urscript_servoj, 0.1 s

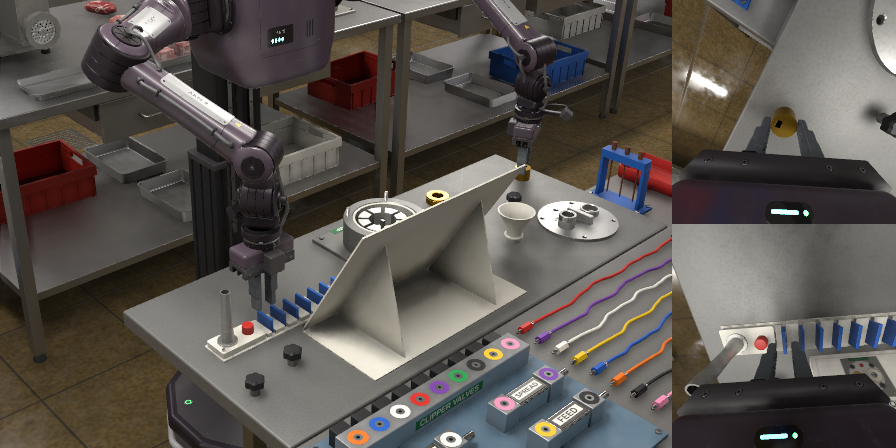R joints 95 57 -125 95 -59 -1 127, 459 -336 68, 1 0 -100, -1 100 0, 21. L joints 85 83 -120 86 -55 2 -60, 365 535 34, 0 0 -100, 44 -90 0, 37. Torso joints 843. Base. Camera 1596 -1192 1013, -65 59 -49, 67 75 1
servoj([1.6569, 1.0018, -2.1737, 1.6655, -1.0327, -0.0092, 2.2120]) # right
rq_move(207) # right
servoj([1.4871, 1.4474, -2.0861, 1.4941, -0.9673, 0.0305, -1.0526]) # left
rq_move(168) # left
set_torso([0.843])
set_base([0.000, 0.000, 0.0000])

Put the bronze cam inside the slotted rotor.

servoj([1.6574, 1.0042, -2.1740, 1.6675, -1.0323, -0.0101, 2.2114]) # right
servoj([1.5309, 1.4902, -2.0508, 1.5431, -1.0457, 0.0088, -1.0819]) # left
rq_move(252) # left
set_base([0.000, 0.000, 0.0001])
